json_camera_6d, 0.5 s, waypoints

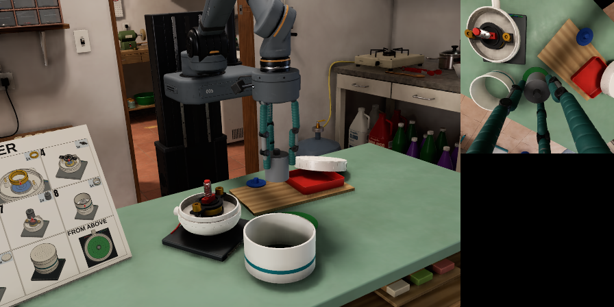R 105 11 976, 5 94 33, -28 -31 91, 53. Camera 499, -6 -94 -33
{"arm": {"position": [0.105, 0.011, 0.976], "rotation": [-0.959, 0.139, -0.248, -0.279, -0.308, 0.909], "gripper": 0.053}}

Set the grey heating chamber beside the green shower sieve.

{"arm": {"position": [0.215, 0.061, 1.037], "rotation": [-0.959, 0.145, -0.245, -0.279, -0.305, 0.911], "gripper": 0.043}}
